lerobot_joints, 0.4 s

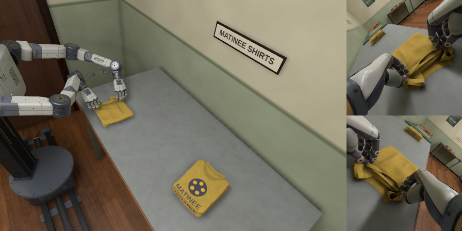R joints 74 -10 -98 80 44 -114 142, 499 94 30, 16 -2 -99, 61 -79 11, 0, tips 16 41 122, 21 55 125, 4 57 124, -12 52 121, -28 54 109. L joints 68 36 -75 61 118 -63 -64, 632 160 32, -7 -18 -98, -24 96 -16, 0, tips 15 -43 122, 21 -57 125, 4 -56 124, -12 -53 122, -28 -54 109. Torso joints 655. Base. Camera 785 -989 1026, 15 69 -71, 99 -14 8
{"right_j1.pos": 73.5, "right_j2.pos": -10.1, "right_j3.pos": -98.5, "right_j4.pos": 80.2, "right_j5.pos": 43.7, "right_j6.pos": -113.9, "right_j7.pos": 142.3, "right_grip.pos": 0, "right_thumb_x.pos": 15.8, "right_thumb_y.pos": 40.7, "right_thumb_z.pos": 122.2, "right_index_x.pos": 21.2, "right_index_y.pos": 54.6, "right_index_z.pos": 124.7, "right_middle_x.pos": 3.9, "right_middle_y.pos": 57.1, "right_middle_z.pos": 124.3, "right_ring_x.pos": -12.4, "right_ring_y.pos": 51.8, "right_ring_z.pos": 121.3, "right_little_x.pos": -28.0, "right_little_y.pos": 54.0, "right_little_z.pos": 108.7, "left_j1.pos": 67.8, "left_j2.pos": 35.9, "left_j3.pos": -75.2, "left_j4.pos": 61.1, "left_j5.pos": 117.8, "left_j6.pos": -62.5, "left_j7.pos": -64.3, "left_grip.pos": 0, "left_thumb_x.pos": 15.3, "left_thumb_y.pos": -42.9, "left_thumb_z.pos": 122.2, "left_index_x.pos": 21.4, "left_index_y.pos": -56.8, "left_index_z.pos": 125.0, "left_middle_x.pos": 4.0, "left_middle_y.pos": -56.4, "left_middle_z.pos": 124.2, "left_ring_x.pos": -12.3, "left_ring_y.pos": -53.0, "left_ring_z.pos": 121.8, "left_little_x.pos": -28.0, "left_little_y.pos": -54.3, "left_little_z.pos": 109.5, "t1.pos": 655.0, "forward.pos": 0.0, "left.pos": 0.0, "turn_left.pos": 0.0}

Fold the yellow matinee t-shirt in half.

{"right_j1.pos": 73.0, "right_j2.pos": -11.7, "right_j3.pos": -98.5, "right_j4.pos": 78.6, "right_j5.pos": 43.5, "right_j6.pos": -114.0, "right_j7.pos": 142.3, "right_grip.pos": 0, "right_thumb_x.pos": 16.7, "right_thumb_y.pos": 47.8, "right_thumb_z.pos": 119.6, "right_index_x.pos": 20.7, "right_index_y.pos": 48.6, "right_index_z.pos": 122.5, "right_middle_x.pos": 4.0, "right_middle_y.pos": 55.3, "right_middle_z.pos": 123.6, "right_ring_x.pos": -12.4, "right_ring_y.pos": 51.7, "right_ring_z.pos": 121.3, "right_little_x.pos": -27.9, "right_little_y.pos": 54.0, "right_little_z.pos": 108.7, "left_j1.pos": 67.0, "left_j2.pos": 37.5, "left_j3.pos": -74.8, "left_j4.pos": 62.6, "left_j5.pos": 117.9, "left_j6.pos": -62.5, "left_j7.pos": -64.7, "left_grip.pos": 0, "left_thumb_x.pos": 16.0, "left_thumb_y.pos": -50.6, "left_thumb_z.pos": 119.3, "left_index_x.pos": 20.8, "left_index_y.pos": -50.2, "left_index_z.pos": 122.7, "left_middle_x.pos": 4.0, "left_middle_y.pos": -55.3, "left_middle_z.pos": 123.8, "left_ring_x.pos": -12.3, "left_ring_y.pos": -52.5, "left_ring_z.pos": 121.8, "left_little_x.pos": -28.0, "left_little_y.pos": -54.2, "left_little_z.pos": 109.5, "t1.pos": 655.0, "forward.pos": 0.0, "left.pos": 0.0, "turn_left.pos": 0.0}
